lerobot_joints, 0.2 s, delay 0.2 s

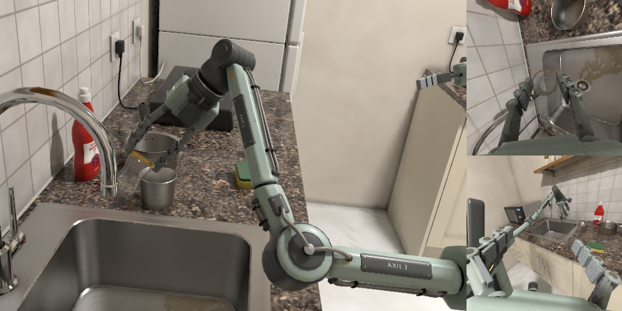R joints 60 35 1 119 -63 78 19, 397 -90 320, 7 100 -7, 92 -9 -39, 116. L joints 96 56 -55 78 51 -108 -35, 646 516 190, 45 39 -80, -49 -64 -59, 50. Torso joints 285. Camera -42 957 579, 65 -63 -43, -66 -75 9
{"right_j1.pos": 60.4, "right_j2.pos": 34.9, "right_j3.pos": 0.8, "right_j4.pos": 119.2, "right_j5.pos": -62.5, "right_j6.pos": 78.1, "right_j7.pos": 19.2, "right_grip.pos": 100, "left_j1.pos": 96.4, "left_j2.pos": 55.9, "left_j3.pos": -54.7, "left_j4.pos": 77.9, "left_j5.pos": 50.8, "left_j6.pos": -107.9, "left_j7.pos": -35.5, "left_grip.pos": 43, "t1.pos": 285.0}

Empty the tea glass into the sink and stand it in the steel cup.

{"right_j1.pos": 60.5, "right_j2.pos": 34.9, "right_j3.pos": 0.7, "right_j4.pos": 119.1, "right_j5.pos": -62.5, "right_j6.pos": 78.1, "right_j7.pos": 19.2, "right_grip.pos": 100, "left_j1.pos": 94.1, "left_j2.pos": 49.4, "left_j3.pos": -45.6, "left_j4.pos": 66.1, "left_j5.pos": 59.5, "left_j6.pos": -100.8, "left_j7.pos": -8.5, "left_grip.pos": 33, "t1.pos": 284.3}
